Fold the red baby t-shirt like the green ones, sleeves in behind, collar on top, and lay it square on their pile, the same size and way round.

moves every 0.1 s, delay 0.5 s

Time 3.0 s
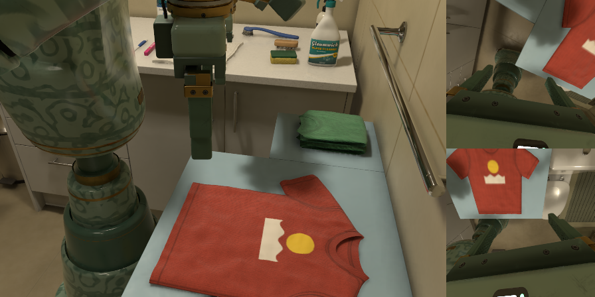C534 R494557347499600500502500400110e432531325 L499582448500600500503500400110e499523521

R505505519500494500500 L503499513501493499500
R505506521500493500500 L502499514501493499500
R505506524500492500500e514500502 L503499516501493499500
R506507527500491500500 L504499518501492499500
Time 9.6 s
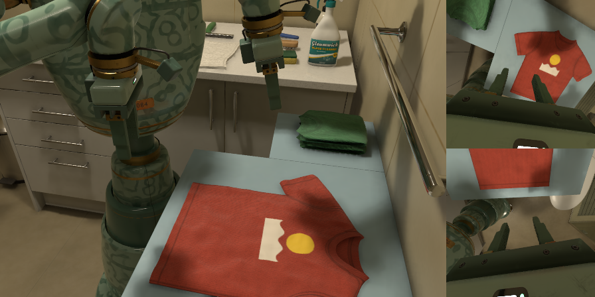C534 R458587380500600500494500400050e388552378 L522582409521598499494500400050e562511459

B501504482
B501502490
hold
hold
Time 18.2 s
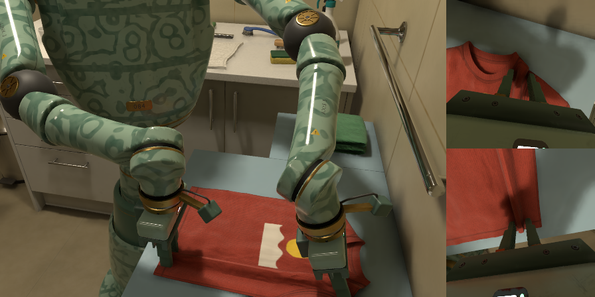C534 R477634364501600500480500402030e415574402 L551633350537592492479500402030e538553420

hold
R500503500500500500490 L501503501500500500490
hold
hold
R499502500
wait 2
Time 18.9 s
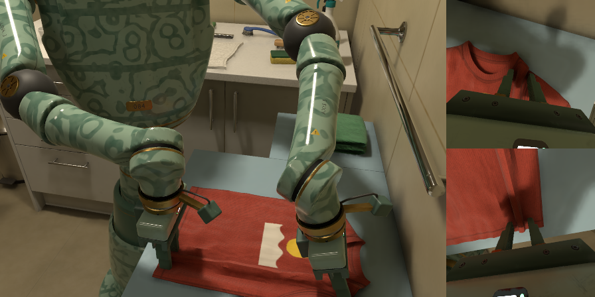C534 R477634364501600500480500402026e415574402 L551633350537592492479500402023e538553420

R499503500500501500490 L501503501500500501490
R499503500500501500490 L501503501500500501490
R499503500500500501491
L500503500
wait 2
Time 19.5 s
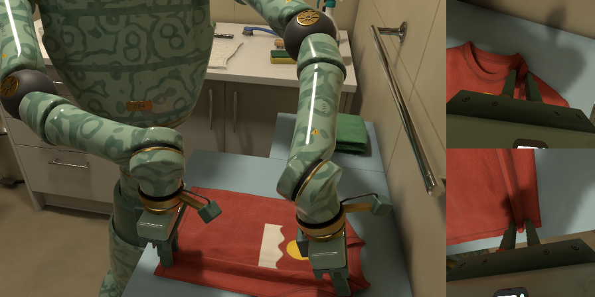C534 R477634364501600500480500402020e415574402 L551633350537592492479500402019e538553420

hold
hold
R499503501501500500495 L500504501500500500495
R499503501501500500495 L500504501500500500495
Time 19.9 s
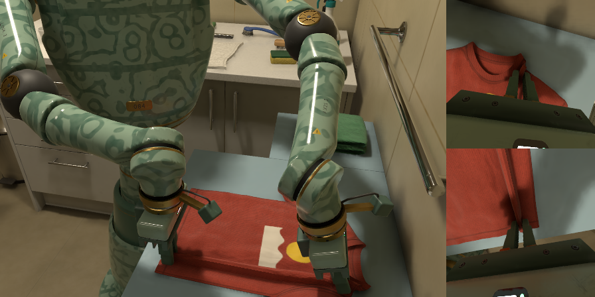C534 R477634364500600499480499402010e415574402 L551633350537593492479500402010e538553420

hold
L501503501
hold
R499502500500500500490 L500503500500499500490
hold
R499503500
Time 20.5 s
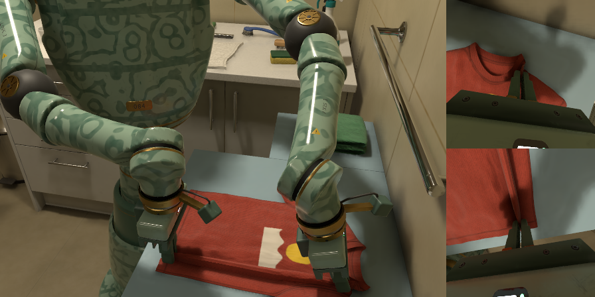C534 R477634364500600500480500402005e415574402 L551633350537593492479500402005e538553420

L501504501
hold
hold
R499499500 L500500501
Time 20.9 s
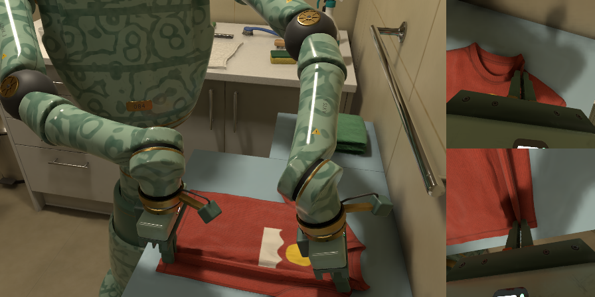C534 R477634364501600500480500402004e415574402 L551633350537593492479500402004e538553420

R498495501 L499495501
R498491501 L499491501
R497489501 L498489501
R497488500 L498487501
R498487500 L499487501
R498486501500501501500 L498486501
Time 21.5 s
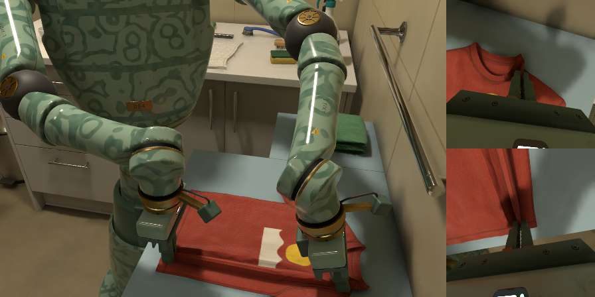C534 R476633364501600500480500402004e415574402 L550633350537593492479500402004e538553420

R497484501 L498484501
R497483501 L497482501
R497482501 L497481500
R497480500 L497480500
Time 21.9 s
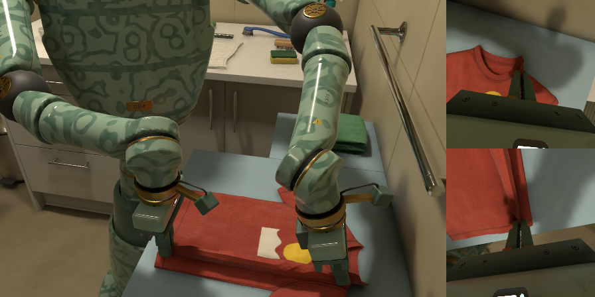C534 R476629364501600500480500402004e413574401 L550628350537593492480500402004e540550420

R496478500 L496478500
R496476501 L496476500
R496475500 L496475500
R496474500 L496474500501501500500
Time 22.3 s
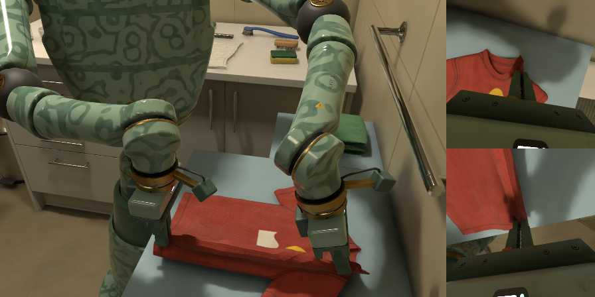C534 R475622364500600500479500402004e411572399 L549622350537593492480500402004e543546421

R495474500 L496473499
R495473500 L496473499e499482499
R495472500 L495472499
R496472500 L495471499
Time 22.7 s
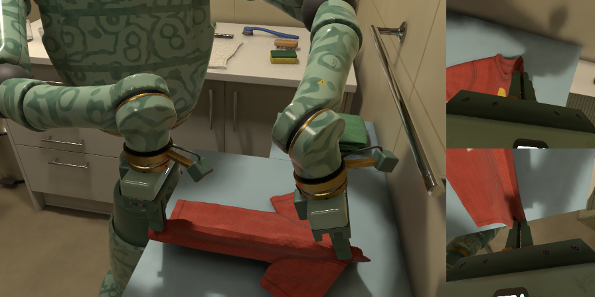C534 R473613364500600500479500402004e409569397 L547612350537593492480500402004e545541421

R496472499 L495472499
R495472498 L495473498
R495473498 L496473497
R495474498 L496473497
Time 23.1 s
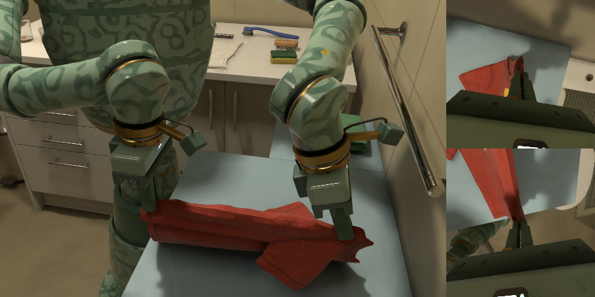C534 R471602364500600500479500402004e407563394 L546601349537593492479500402004e545535421

R496474498 L496474498
R496476497 L496477498
R496478497 L496478497
R496480497 L496479497
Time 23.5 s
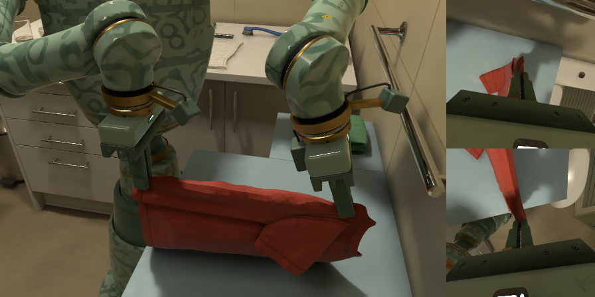C534 R470590363500600500479500402004e405555391 L543590348536593492479500402004e544528421

R496480497 L496480497
R497482498 L496483497
R497484498 L497484497
R497486498 L498485498
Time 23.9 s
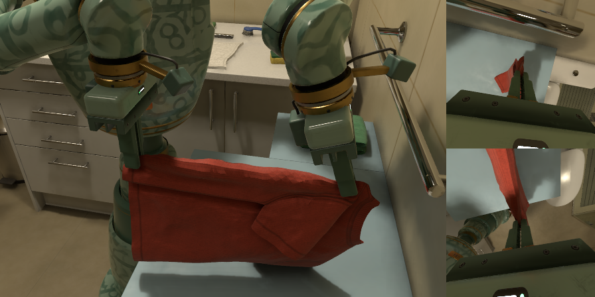C534 R468580362500600500479500402004e404547388 L542580347536593493479500402004e542523420

R498486498 L498486499
R498487499 L498488499
R498488499e498485499 L498489498
R498490498e498484499 L498489498
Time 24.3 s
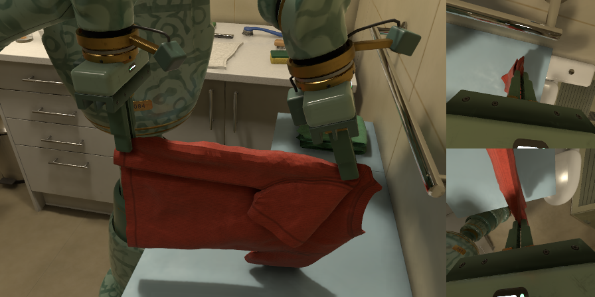C534 R467572361500600500479500402004e403540387 L540572345536593493479500402004e540520419

R498491498 L498490498
R498494500
R499497501 L500498501
L500499501
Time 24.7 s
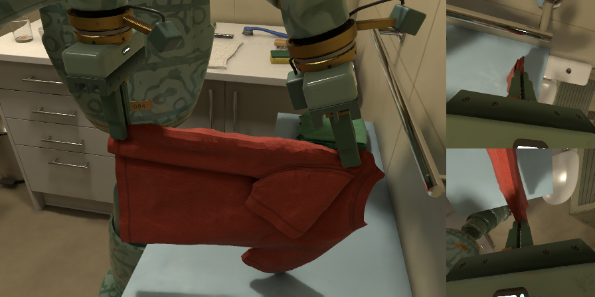C534 R466567360500600500479500402004e403536387 L539566344536593493479500402004e537518419

hold
hold
hold
hold
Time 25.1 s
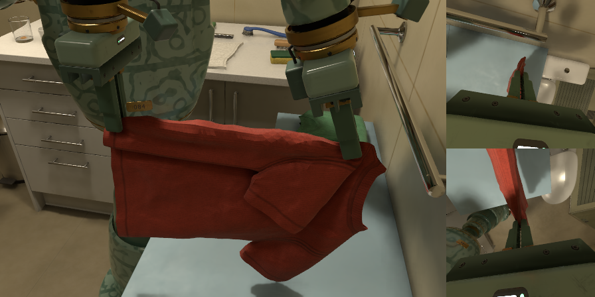C534 R465564359500600500479500402004e402531387 L539563344536593493479500402004e535516418

hold
hold
hold
hold
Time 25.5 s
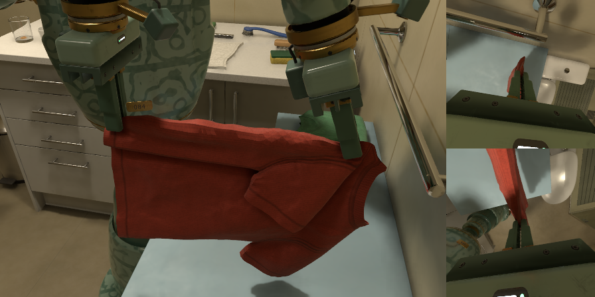C534 R465564359500600500479500402004e402531387 L539563344536593493479500402004e535516418

hold
hold
R500502501499500500500 L500502502498500500500
R500504502498500501500 L500504502497500500500
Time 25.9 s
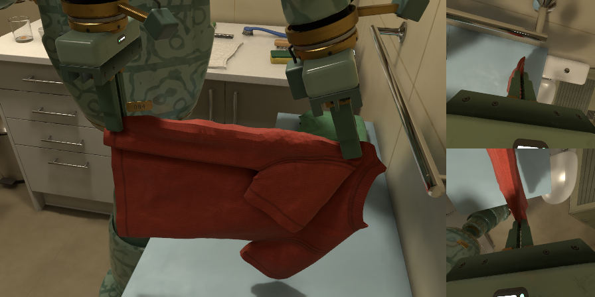C534 R465564359500600500479500402004e402531387 L539563344536593493479500402004e535516418

R500506503496500501500 L501506503496500501500
R500508504495500501500 L501508504495500501500
R500511504494500501500 L501510504494499501500
R501512504494500501500 L500511504493500502500
R500511504494500501500 L500511504494500502500
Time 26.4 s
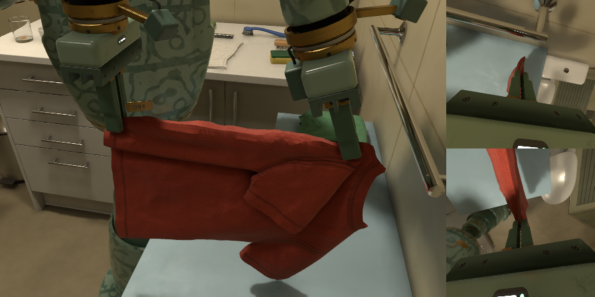C534 R465564359500600499479499402004e402531387 L539564344537593491479499402004e536516419

R500510505495500501500 L500510505494500502500
R500507504496500501500 L500507504495500501500
R500505503497500501500 L500505503496500501500
R500503501498500501500
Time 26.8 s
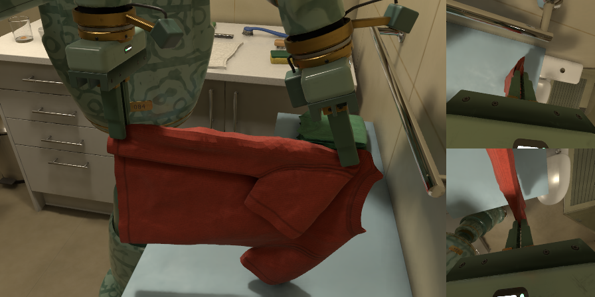C534 R465568360498600491479491403004e400534386 L539568345535592484480491402004e542517422

hold
hold
hold
hold
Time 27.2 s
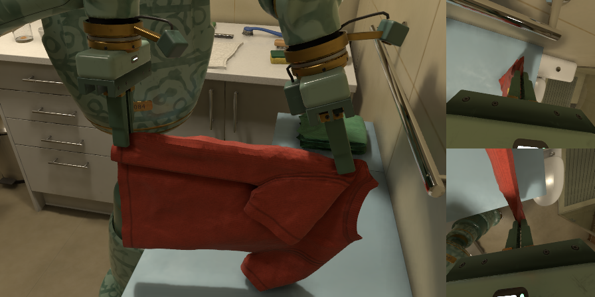C534 R466572362497599485479484403004e399537386 L539572346534591477480483404004e549519426

R500499501
B492498500
B480495500
L498498503 B471492500
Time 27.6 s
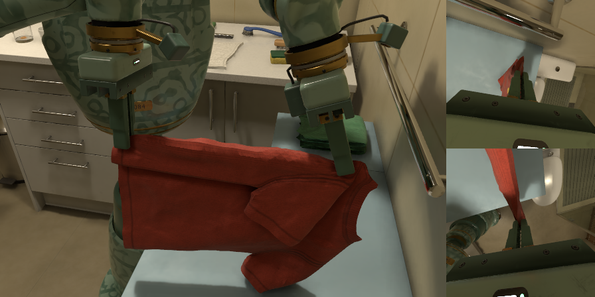C534 R466573362496599484480483404004e399537386 L539572347533591476480482404004e550519426

B473492500
B484495500
R501502497500500500500
hold
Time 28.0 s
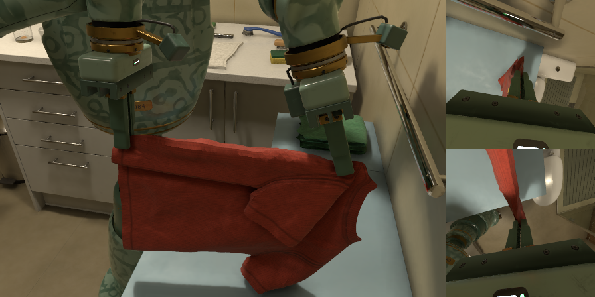C534 R465573363496599484480484403004e399537387 L539573347533592477480483404004e550519427

hold
hold
hold
hold
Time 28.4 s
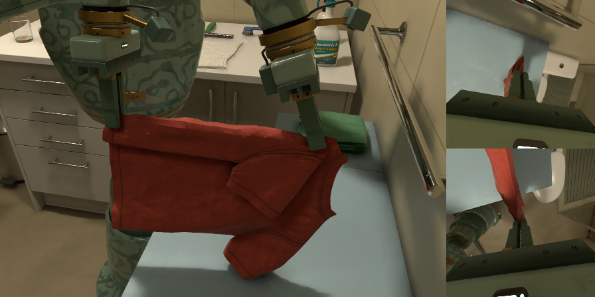C534 R460572373497598483480483404004e394537396 L533572357533591476480482404004e545519436

hold
hold
hold
hold
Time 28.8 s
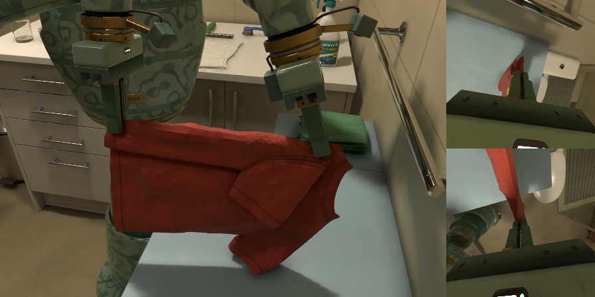C534 R460573372496599483480483404004e394537396 L534572357533591476480482404004e545519436

hold
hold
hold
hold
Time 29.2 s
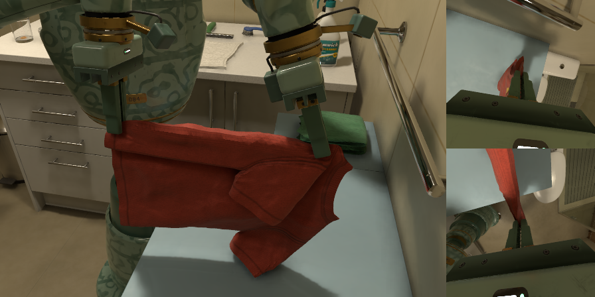C534 R461573372496599483480483404004e394537396 L534572356533591476480482404004e545519436

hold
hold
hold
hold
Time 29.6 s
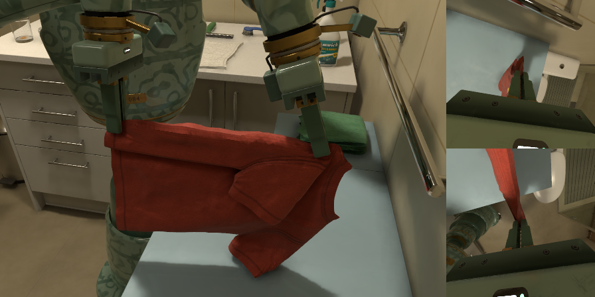C534 R461573372496599483480483404004e394537396 L534572356533591476480482404004e545519436

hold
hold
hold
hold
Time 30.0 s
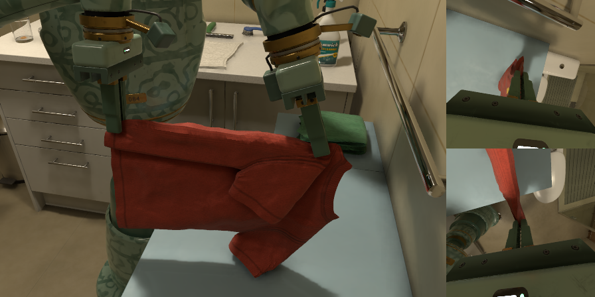C534 R461573372496599483480483404004e394537396 L534572356533591476480482404004e545519436

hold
R500500501 L500500501
R500502504 L501502504
R501504507499500500500 L501504507499500500500
R501505509498500500500 L502505509
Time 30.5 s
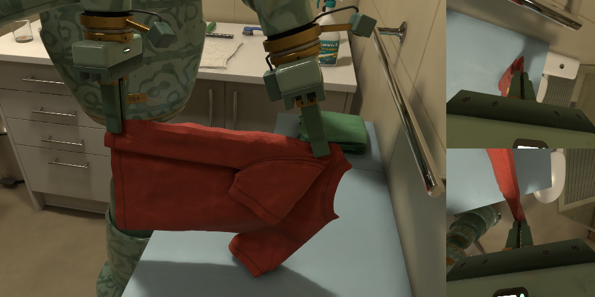C534 R461573372496599483480483404004e394537396 L534572356533591476480482404004e545519436

R502506510 L502505510498500501500
R502507511498500501500 L502507511
R502508512498500501500 L502508513498500500500
R503509514498500501500 L503510515498500500500
R503511516498500500500 L503511516497500501500
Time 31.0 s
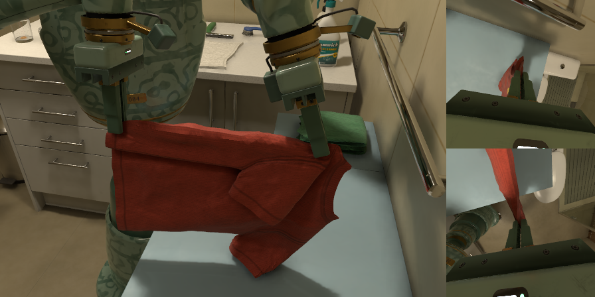C534 R461574373496598483480482404004e394538396 L534573358533591476480482404004e546519437

R503513518497500500500 L503513518497500501500
R503514519496500501500 L504514519
R504515520496500501500 L504515520497500501500
R504516521497500501500e506509502 L504516521497500501500
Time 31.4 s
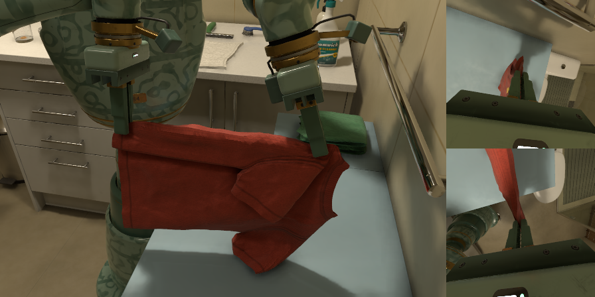C534 R462577378496598480480480404004e394539396 L535576362533591473480479404004e551520441

R504516521497500501500e506509502 L504517521497500501500
R504516521497500501500e506508502 L504517521497499500500
R504516520497500501500e508507503 L504516520496499501500
R504516519497500501500 L504515519496500501500
